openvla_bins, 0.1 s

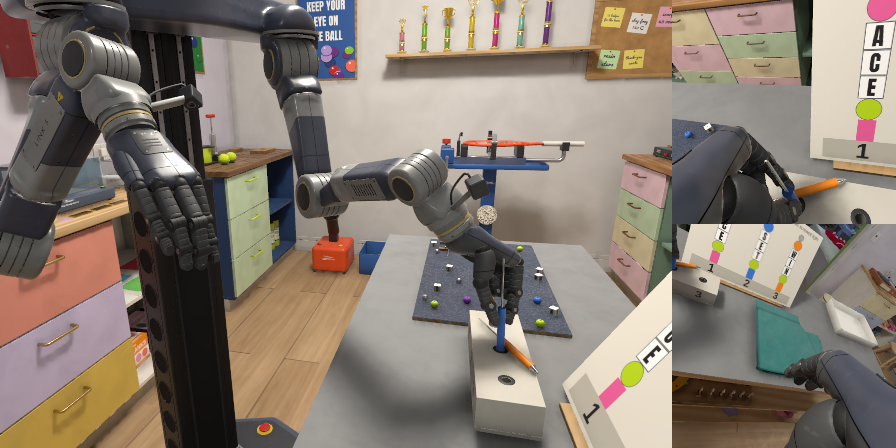R -187 24 519, 2 96 28, 75 17 -64, 96, tips 15 -12 123, 21 106 124, 4 106 125, -13 107 122, -28 104 102. L 243 133 632, 4 99 -16, -95 -1 -31, 1, tips 15 -34 124, 16 -56 126, 6 -44 66, -10 -42 59, -21 -41 53. Base. Camera 412, -2 -96 -28

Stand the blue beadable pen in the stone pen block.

128 128 128 128 128 128 255 128 128 128 128 128 128 128 128 128 128 128 128 128 128 128 129 128 127 130 127 130 0 128 128 128 128 128 128 128 128 128 128 128 128 128 128 128 128 128 128
